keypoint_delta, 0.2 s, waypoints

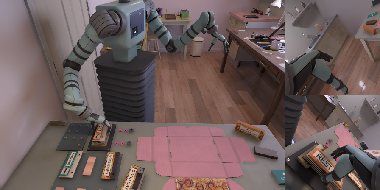R -227 646 637, -1 100 -2, 100 1 -4, 61, tips 13 4 104, 20 77 106, 5 77 106. L 456 403 1061, 0 100 0, -92 0 40, 81, tips 13 10 103, 18 -89 104, 3 -90 105. Base. Camera 1519, -1 57 82, 100 3 0

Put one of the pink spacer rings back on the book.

R500499499495501502506501501t500496500i500502500m500502500 L500500499500500500500500500 B500500500
